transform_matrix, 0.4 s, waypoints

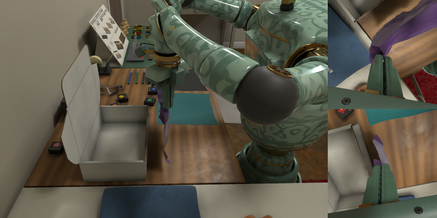R 454 13 265, 0 0 -100, -100 1 0, 1. L 454 204 264, -1 0 -100, -74 -67 0, 2. Base. Camera 470 786 648, -1 -82 -57, -100 1 0
right matrix: -0.009 -1.000 0.003 0.454 -1.000 0.009 0.000 0.013 0.000 -0.003 -1.000 0.265; gripper: 0.001
left matrix: 0.675 -0.738 -0.006 0.454 -0.738 -0.675 0.002 0.204 -0.006 0.003 -1.000 0.264; gripper: 0.002
base: 0.000 0.000 0.000

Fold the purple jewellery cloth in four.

right matrix: -0.010 -1.000 0.003 0.455 -1.000 0.010 0.000 0.013 0.000 -0.003 -1.000 0.266; gripper: 0.000
left gripper: 0.004
base: -0.036 0.000 0.002
